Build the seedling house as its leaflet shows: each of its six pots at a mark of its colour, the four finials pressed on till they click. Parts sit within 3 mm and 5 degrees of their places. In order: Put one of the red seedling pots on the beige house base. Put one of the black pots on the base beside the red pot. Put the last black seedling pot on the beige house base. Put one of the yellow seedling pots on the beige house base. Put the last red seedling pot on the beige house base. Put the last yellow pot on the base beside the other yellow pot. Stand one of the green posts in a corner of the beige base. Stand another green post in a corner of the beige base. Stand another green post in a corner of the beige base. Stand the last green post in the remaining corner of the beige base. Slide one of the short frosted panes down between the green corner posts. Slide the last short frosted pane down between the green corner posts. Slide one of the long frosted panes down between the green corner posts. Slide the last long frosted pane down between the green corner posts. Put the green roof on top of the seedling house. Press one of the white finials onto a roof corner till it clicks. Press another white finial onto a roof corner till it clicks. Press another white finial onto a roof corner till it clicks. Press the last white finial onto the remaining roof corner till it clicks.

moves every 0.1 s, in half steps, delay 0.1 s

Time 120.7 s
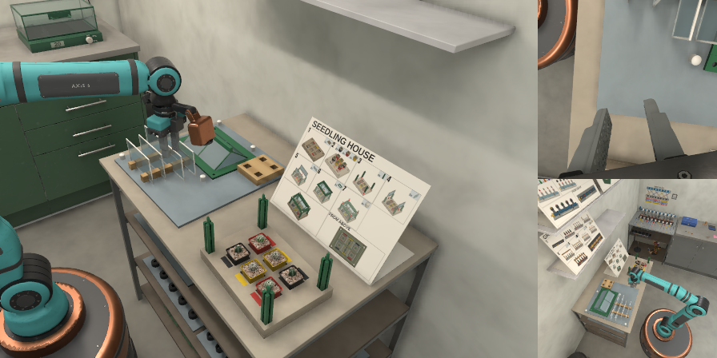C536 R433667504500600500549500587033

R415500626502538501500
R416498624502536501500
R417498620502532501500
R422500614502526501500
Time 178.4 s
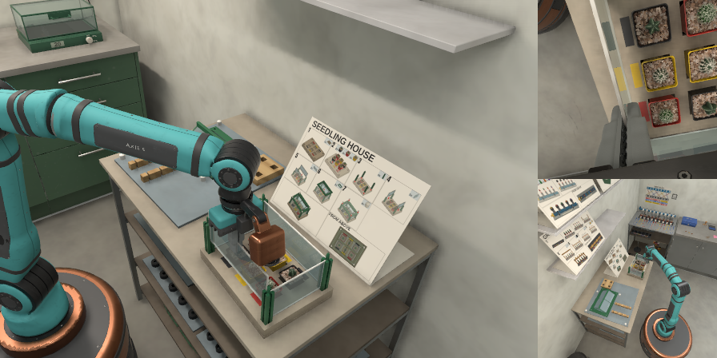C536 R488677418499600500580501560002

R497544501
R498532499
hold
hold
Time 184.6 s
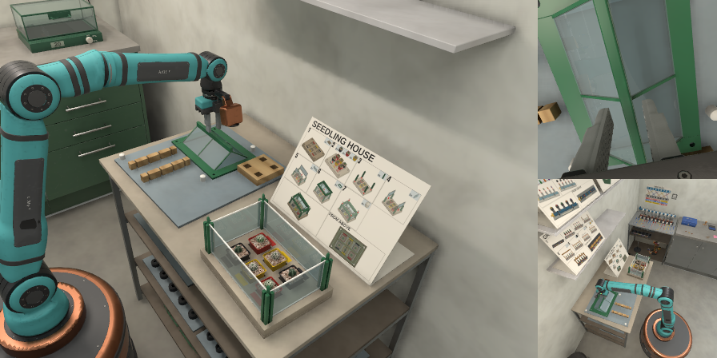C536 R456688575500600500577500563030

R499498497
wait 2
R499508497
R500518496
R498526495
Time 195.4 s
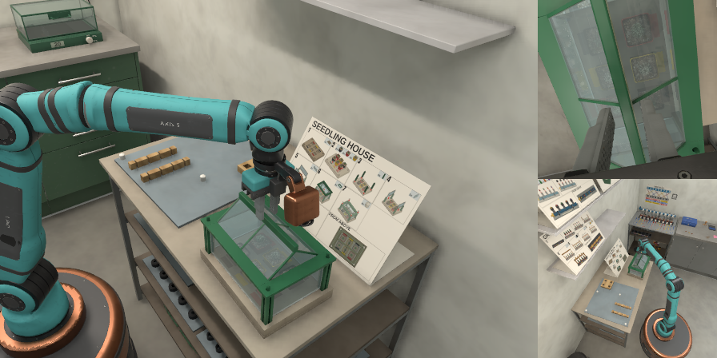C536 R505658432500600500581500559028

R467474614
R462504631
R462520638
R461526639
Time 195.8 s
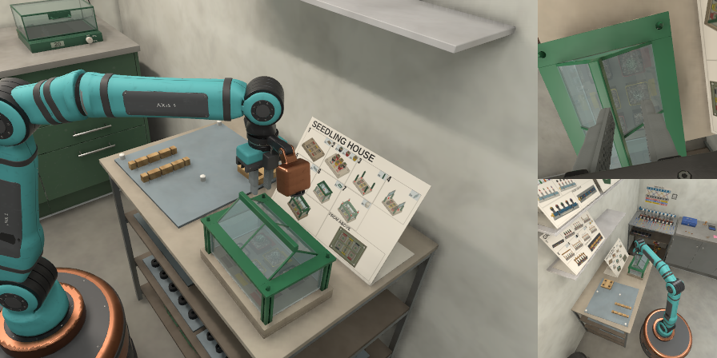C536 R500654449500600500581500559028

R461528639
R461530639
R461530639
R461528639
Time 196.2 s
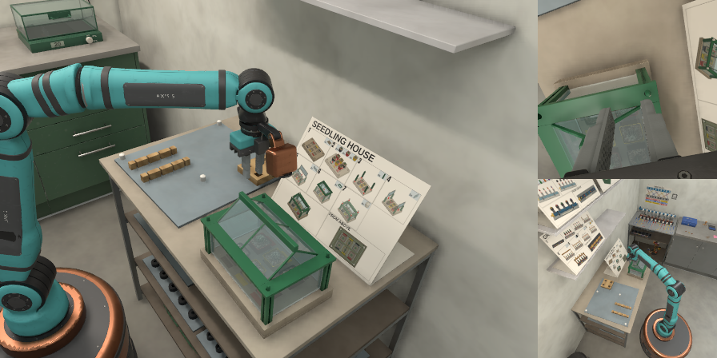C536 R494660471500600500581500559028

R461528639
R461530639
R462530638
R461530639
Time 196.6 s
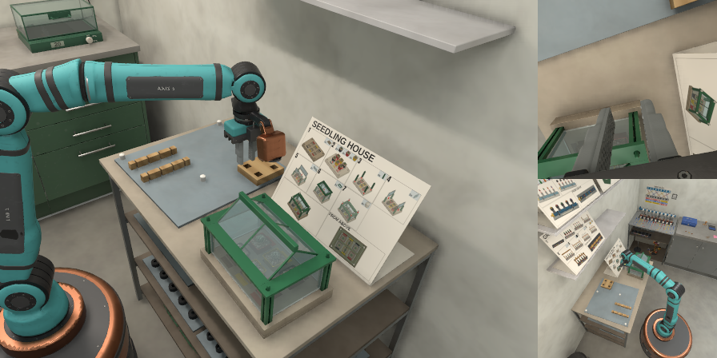C536 R489665494500600500581500559028

R461528639
R461530639
R461530639
R461530639
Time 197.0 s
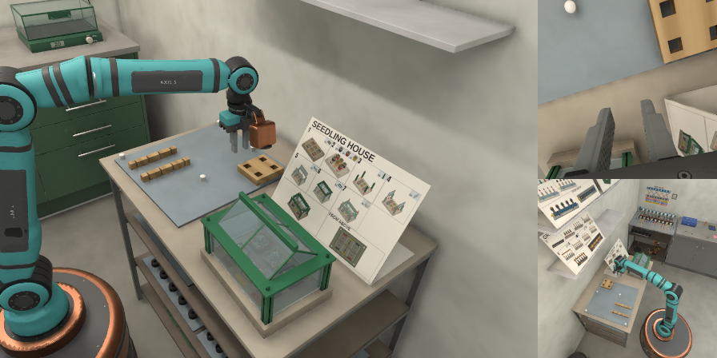C536 R483670516500600500581500559028

R461530639
R461530639
R462530638
R462528638
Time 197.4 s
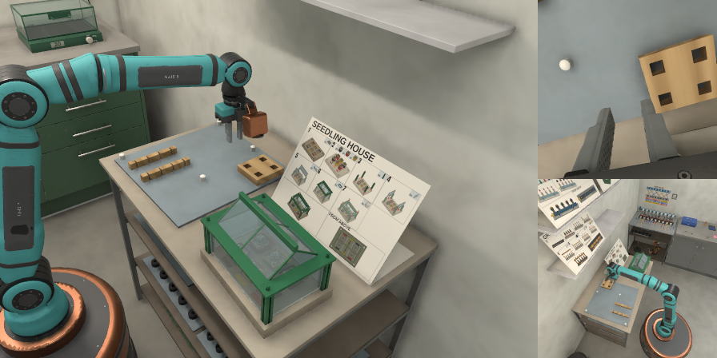C536 R477675539500600500581500559028

R461528639
R461530639
R461530639
R462530638
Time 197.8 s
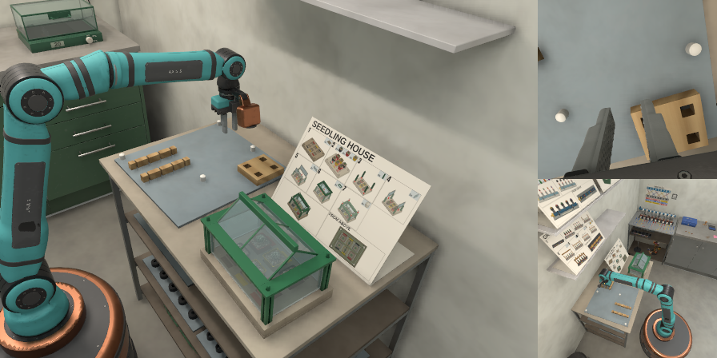C536 R471680561500600500581500559028

R462530638
R462530638
R461530639
R461530639
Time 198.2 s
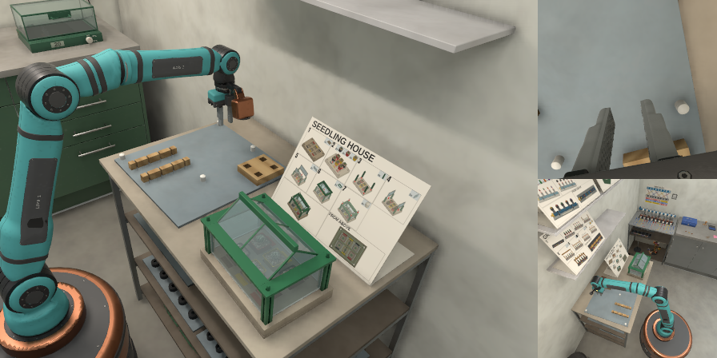C536 R465685583500600500581500559028

R464530638
R463532636
R464536634
R466544628
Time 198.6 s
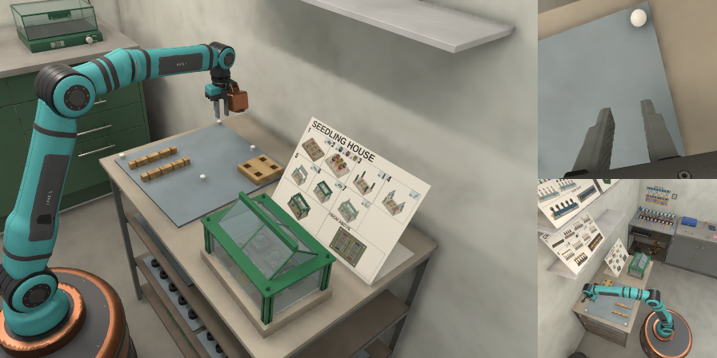C536 R460691606500600500581500559028

R469550614
R477554583
R485550550
R494532521
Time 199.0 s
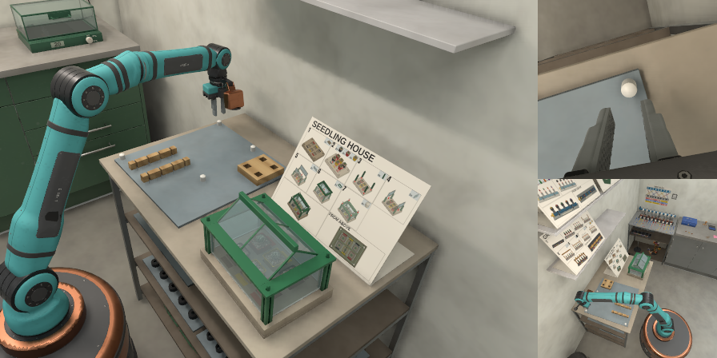C536 R455699624500600499581500559028

hold
R498502499
hold
hold
hold
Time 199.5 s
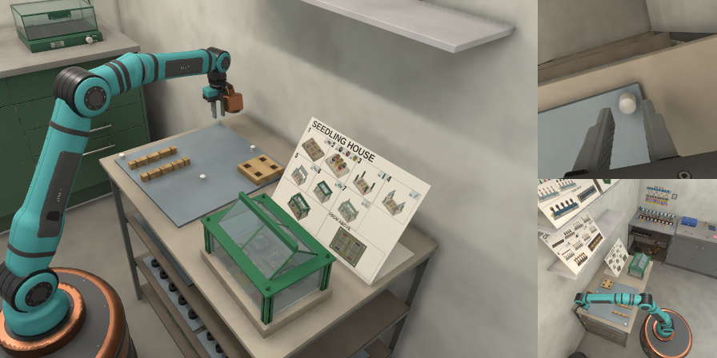C536 R454702625500600500581500559028

hold
hold
R501498496
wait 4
R501506496500500500508
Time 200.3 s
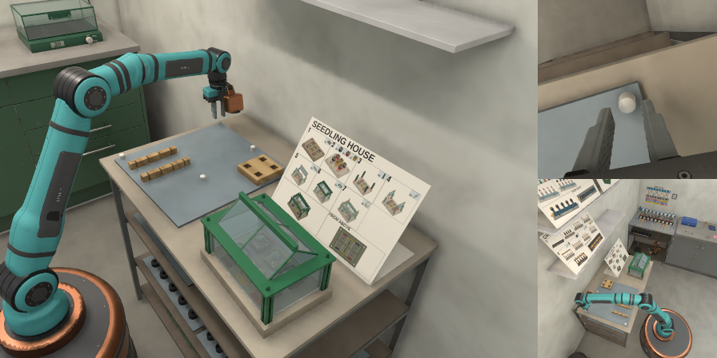C536 R455702625500600500581500559028

R500518496
R500526496
R499530497
R499528497
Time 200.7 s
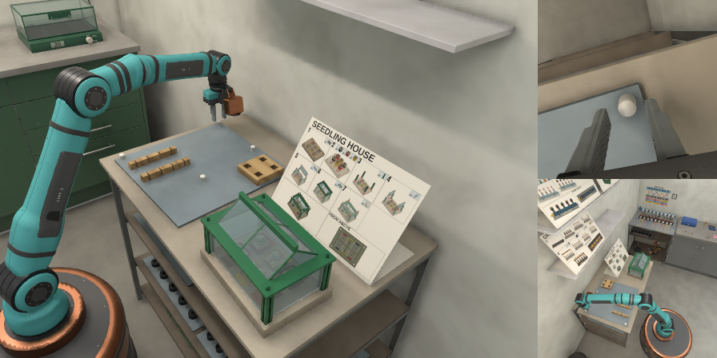C536 R455706625500600500581500559036

R499526497
R499518497
hold
hold
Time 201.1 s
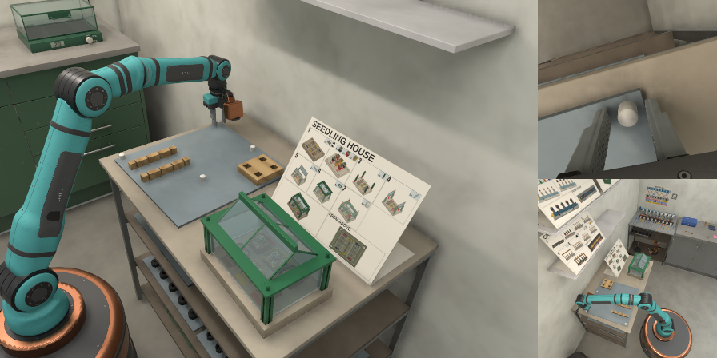C536 R455710625500600500581500559036

hold
hold
R501498498500500500464
hold
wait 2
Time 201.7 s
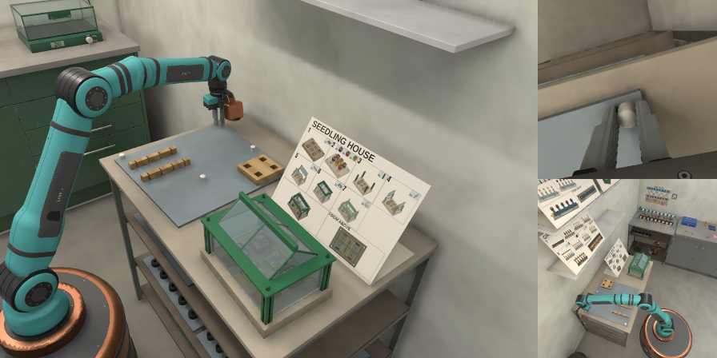C536 R455710625500600500581500559018

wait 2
R499478497
R500458494
R512436468
R524428437
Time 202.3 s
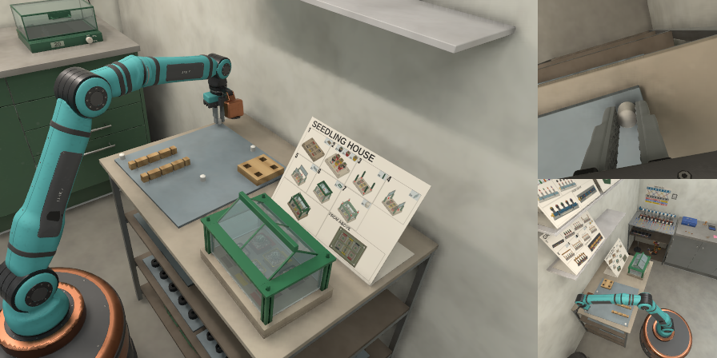C536 R455707624500600500581500559018

R539436404
R547446383
R551462372
R553468366
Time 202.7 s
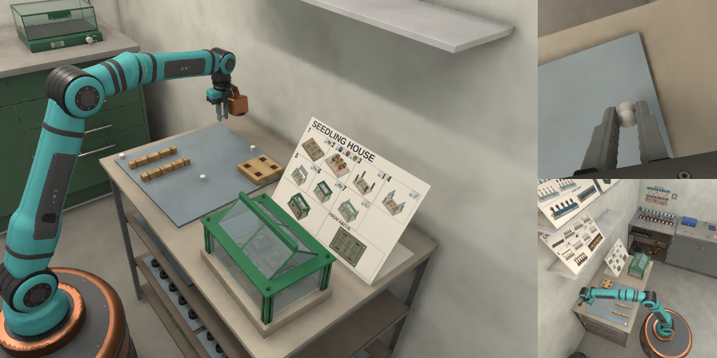C536 R461697610500600500581500559018

R554472364
R554474364
R553474366
R553474366
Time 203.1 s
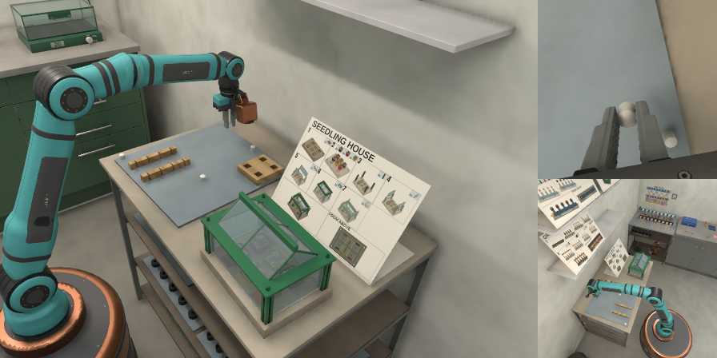C536 R470693588500600501581500559018

R553474366
R553474366
R553474366
R553474366
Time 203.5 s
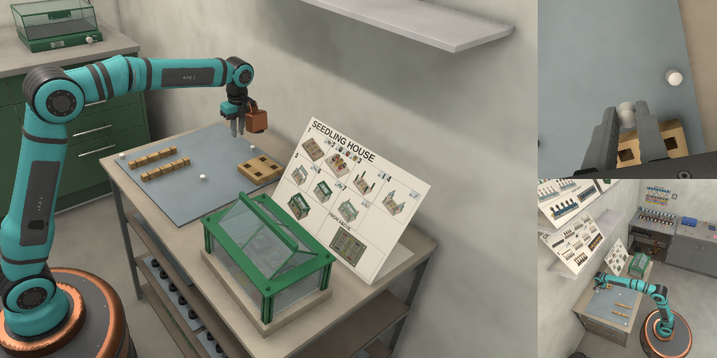C536 R479689567500600501581500559018

R553474366
R553474366
R553474366
R553474366
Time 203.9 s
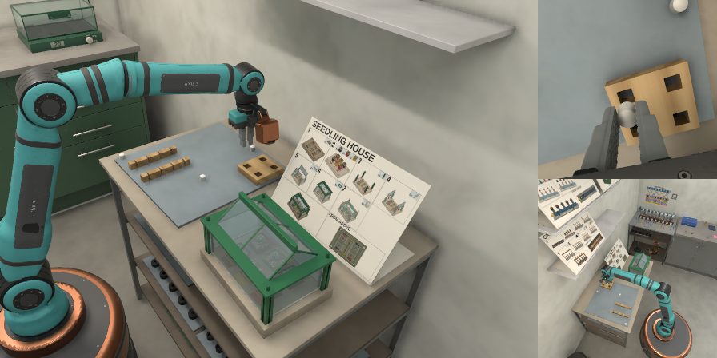C536 R488686546500600501581500559018

R552472366
R551472367
R553474368
R553474368
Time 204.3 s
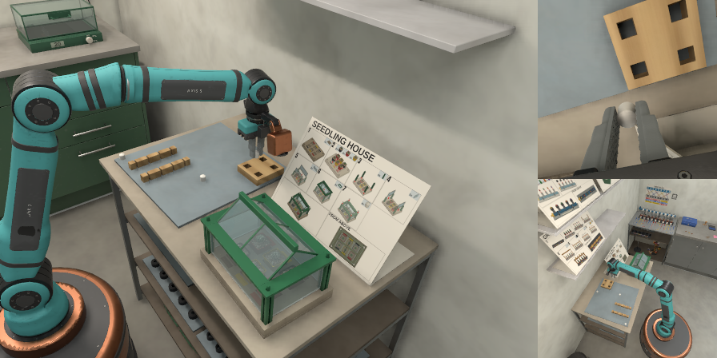C536 R497682524500600501581500559018

R553476368
R553474368
R553474368
R551474367
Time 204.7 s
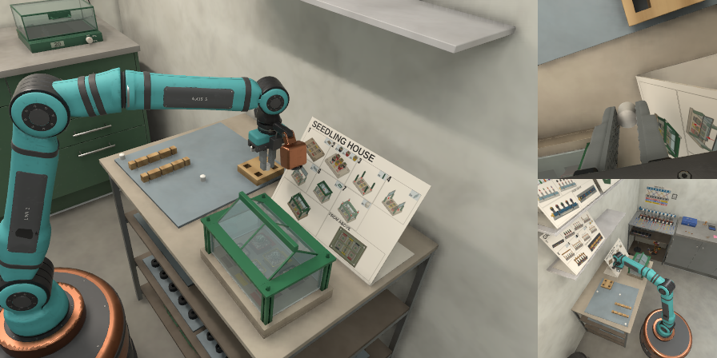C536 R506678503500600501581500559018

R552474366
R552472366
R553474366
R553474368
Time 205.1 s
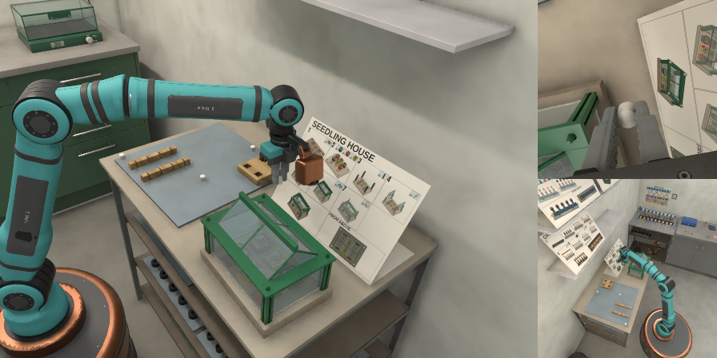C536 R514674481500600501581500559018

R553476368
R551474367
R551474367
R551474367
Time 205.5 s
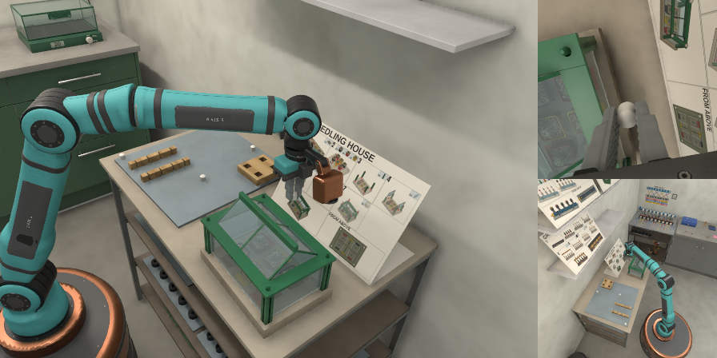C536 R523671460500600501581500559018

R551474367
R553476366
R553478366
R553484368
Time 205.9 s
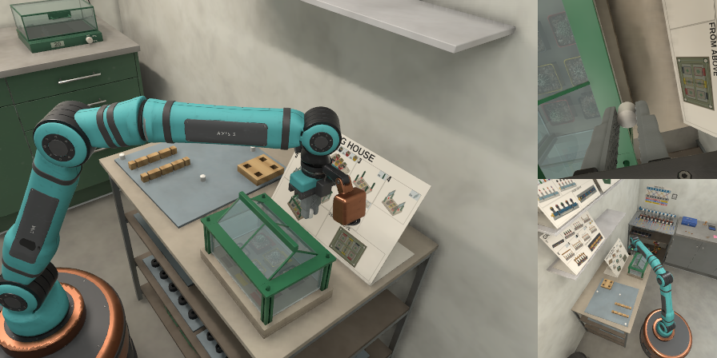C536 R532667439500600501581500559018

R546496380
R536508400
R524522432
R512526464
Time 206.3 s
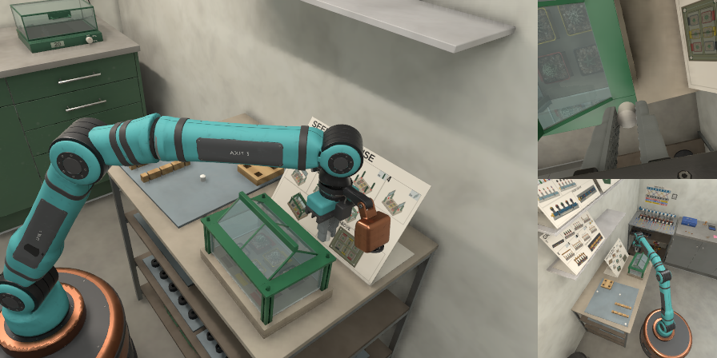C536 R540667420500600501581500559018

R504520484
R500510496
hold
hold
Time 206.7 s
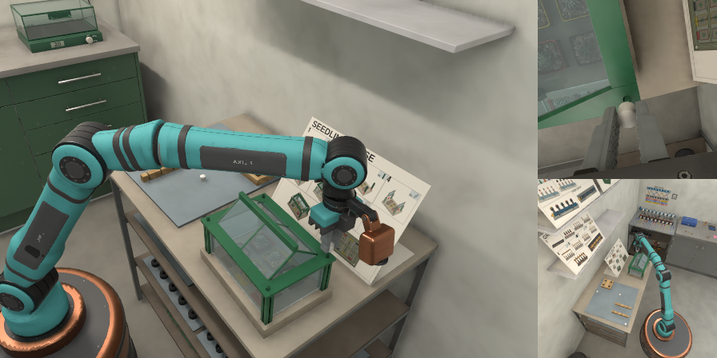C536 R541670417500600500581500559018

hold
hold
hold
R495496502
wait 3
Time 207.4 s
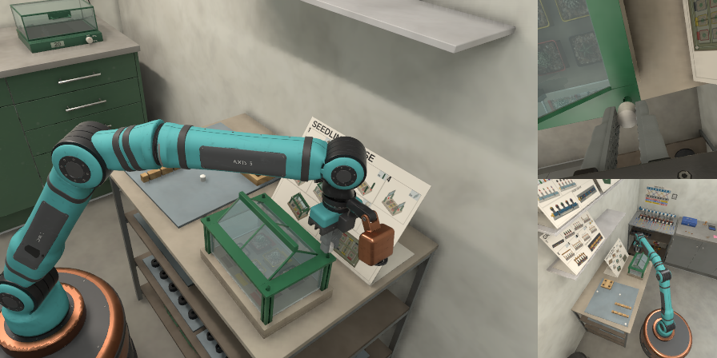C536 R541670417500600500581500559018

hold
R496500500
R496504500
R496510500
R497514501
R497518501
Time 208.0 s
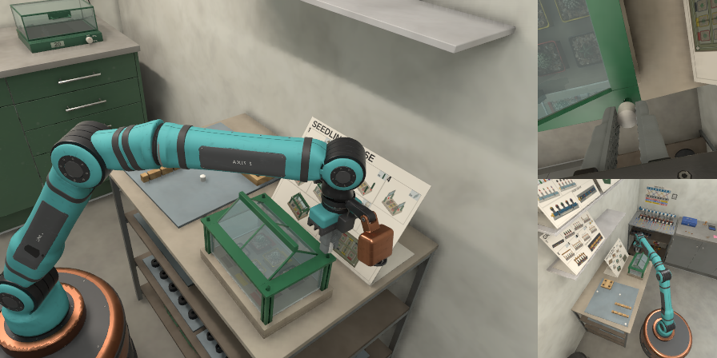C536 R541671417500600500581500559018

R497518501
R498518499
R496516499
R496518499
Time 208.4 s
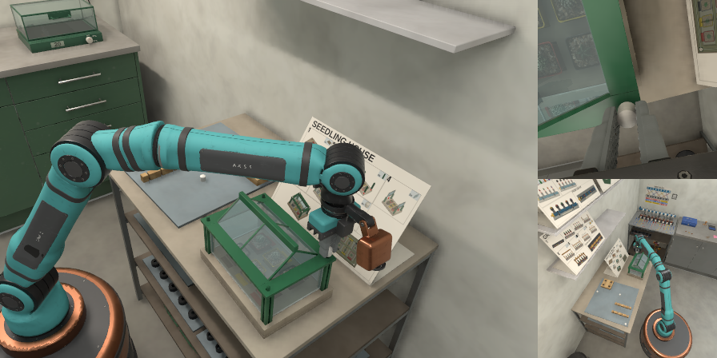C536 R541675417500600500581500559018

R496516500
R497516501
R498518499
hold
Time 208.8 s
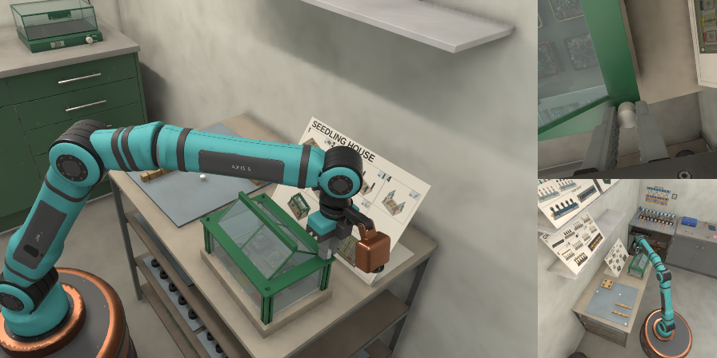C536 R541676417501600500581500559018

hold
R498510499
R498504499
R498498499
R498494499
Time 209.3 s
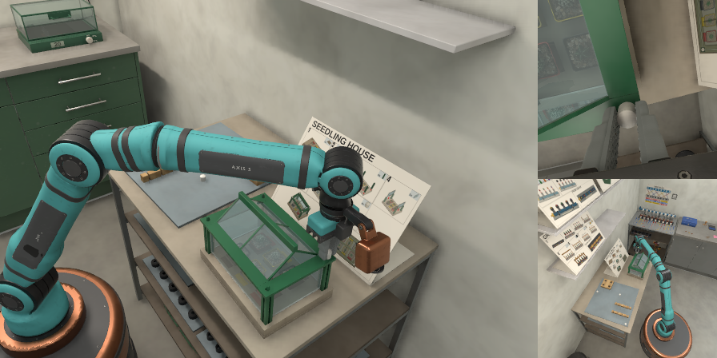C536 R541676417500600500581500559018

R497492501
hold
R496492500
hold
